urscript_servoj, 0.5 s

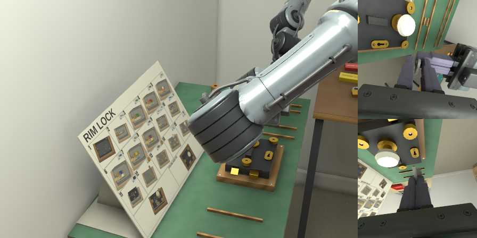R joints 53 61 -105 130 -22 -13 40, 237 -65 150, 0 71 -71, -100 0 0, 5. L joints 55 42 -104 128 -24 -25 -35, 237 -36 167, 0 -71 -71, 4 -71 71, 19. Torso joints 594. Base. Camera 124 1078 826, 27 -81 -52, -95 -31 -2
servoj([0.9232, 1.0571, -1.8331, 2.2703, -0.3758, -0.2318, 0.7043]) # right
rq_move(242) # right
servoj([0.9665, 0.7311, -1.8190, 2.2347, -0.4190, -0.4427, -0.6053]) # left
rq_move(204) # left
set_torso([0.594])
set_base([0.000, 0.000, 0.0000])

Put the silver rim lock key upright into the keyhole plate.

rq_move(255) # right
rq_move(220) # left
set_base([0.000, 0.000, -0.0001])
